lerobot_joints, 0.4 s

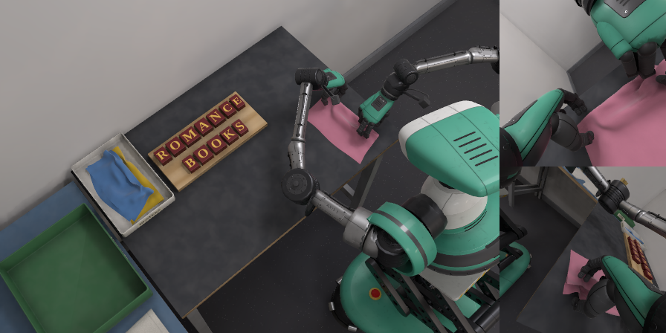R joints 121 59 -93 125 115 -58 -28, 431 -63 33, 0 2 -100, 2 100 2, 39, tips 15 20 124, 24 74 125, 6 74 125, -10 40 66, -21 39 59. L joints 101 17 -67 72 99 -77 -40, 600 -50 32, -1 0 -100, 3 100 0, 40, tips 15 -20 124, 23 -75 125, 6 -75 125, -10 -40 66, -21 -40 59. Torso joints 89. Base. Camera -6 737 1520, 36 -25 -90, -64 -77 -4
{"right_j1.pos": 121.1, "right_j2.pos": 59.1, "right_j3.pos": -92.8, "right_j4.pos": 124.7, "right_j5.pos": 114.8, "right_j6.pos": -57.7, "right_j7.pos": -28.1, "right_grip.pos": 41, "right_thumb_x.pos": 14.7, "right_thumb_y.pos": 19.9, "right_thumb_z.pos": 123.9, "right_index_x.pos": 23.9, "right_index_y.pos": 74.4, "right_index_z.pos": 125.4, "right_middle_x.pos": 6.4, "right_middle_y.pos": 74.2, "right_middle_z.pos": 124.7, "right_ring_x.pos": -9.8, "right_ring_y.pos": 40.0, "right_ring_z.pos": 65.9, "right_little_x.pos": -21.0, "right_little_y.pos": 39.1, "right_little_z.pos": 59.4, "left_j1.pos": 101.4, "left_j2.pos": 17.2, "left_j3.pos": -67.4, "left_j4.pos": 71.6, "left_j5.pos": 99.1, "left_j6.pos": -77.4, "left_j7.pos": -40.3, "left_grip.pos": 42, "left_thumb_x.pos": 15.1, "left_thumb_y.pos": -19.6, "left_thumb_z.pos": 124.2, "left_index_x.pos": 23.3, "left_index_y.pos": -74.6, "left_index_z.pos": 125.1, "left_middle_x.pos": 5.9, "left_middle_y.pos": -74.6, "left_middle_z.pos": 124.9, "left_ring_x.pos": -10.2, "left_ring_y.pos": -40.5, "left_ring_z.pos": 66.1, "left_little_x.pos": -21.2, "left_little_y.pos": -39.6, "left_little_z.pos": 59.1, "t1.pos": 88.8, "forward.pos": 0.0, "left.pos": 0.0, "turn_left.pos": 0.0}

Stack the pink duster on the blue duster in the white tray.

{"right_j1.pos": 119.7, "right_j2.pos": 59.3, "right_j3.pos": -93.5, "right_j4.pos": 124.9, "right_j5.pos": 113.3, "right_j6.pos": -56.6, "right_j7.pos": -28.6, "right_grip.pos": 41, "right_thumb_x.pos": 14.8, "right_thumb_y.pos": 19.7, "right_thumb_z.pos": 124.0, "right_index_x.pos": 23.9, "right_index_y.pos": 74.5, "right_index_z.pos": 125.3, "right_middle_x.pos": 6.3, "right_middle_y.pos": 74.2, "right_middle_z.pos": 124.7, "right_ring_x.pos": -9.9, "right_ring_y.pos": 40.2, "right_ring_z.pos": 65.2, "right_little_x.pos": -20.7, "right_little_y.pos": 39.1, "right_little_z.pos": 59.6, "left_j1.pos": 100.1, "left_j2.pos": 17.4, "left_j3.pos": -67.6, "left_j4.pos": 72.0, "left_j5.pos": 98.4, "left_j6.pos": -76.4, "left_j7.pos": -40.7, "left_grip.pos": 42, "left_thumb_x.pos": 15.3, "left_thumb_y.pos": -19.5, "left_thumb_z.pos": 124.3, "left_index_x.pos": 23.3, "left_index_y.pos": -74.7, "left_index_z.pos": 125.1, "left_middle_x.pos": 5.9, "left_middle_y.pos": -74.6, "left_middle_z.pos": 124.9, "left_ring_x.pos": -10.2, "left_ring_y.pos": -40.6, "left_ring_z.pos": 66.0, "left_little_x.pos": -20.9, "left_little_y.pos": -39.6, "left_little_z.pos": 59.2, "t1.pos": 88.9, "forward.pos": -0.1, "left.pos": -0.2, "turn_left.pos": 0.0}
